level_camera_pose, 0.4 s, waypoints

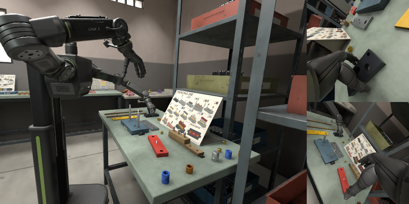R -98 3 691, 0 100 0, 63 0 78, 81, tips 13 -10 103, 18 89 104, 3 90 105, -11 90 102, -24 88 86. L -5 356 1318, 22 97 10, -43 0 90, 70, tips 13 2 105, 20 -81 106, 5 -81 105, -8 -34 55, -18 -33 49. Base. Camera 372, 1 18 98, 100 -4 0
R476501423500600500563500578081t500500500i500500500m500500500r500500500l500500500 L499589579522597510457500590070t500500500i500500500m500500500r500500500l500500500 B500500500

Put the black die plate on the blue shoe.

L499589579522597510457500590063t500496500i500503500m500505500l501500500
